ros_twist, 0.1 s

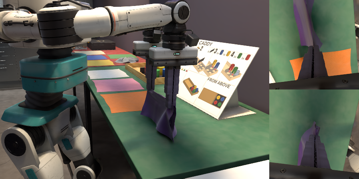R 544 -182 119, 1 1 -100, -86 -51 -1, 2. L 447 -21 119, 0 0 -100, -86 -51 0, 2. Base. Camera 623 -852 361, -26 92 -29, 96 28 1

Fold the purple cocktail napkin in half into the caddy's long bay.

right_twist: {linear: {x: 0.000, y: -0.001, z: 0.089}, angular: {x: 0.00, y: 0.00, z: 0.00}}
right_gripper: {position: 0.002}
left_twist: {linear: {x: -0.002, y: -0.003, z: 0.097}, angular: {x: 0.00, y: 0.00, z: 0.00}}
left_gripper: {position: 0.001}
cmd_vel: {linear: {x: 0.000, y: 0.000}, angular: {z: 0.00}}
